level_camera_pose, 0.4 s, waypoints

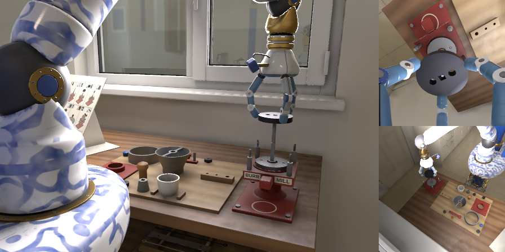R 205 140 728, 0 100 0, -13 0 99, 73, tips 0 -44 146, 39 23 146, -39 23 146. Camera 352, 0 23 97, 100 0 0
R551535432500600500487500599073t500500500i500500500m500500500

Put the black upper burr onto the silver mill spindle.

R551538432500600500487500599058t500528492i465479486m535479486
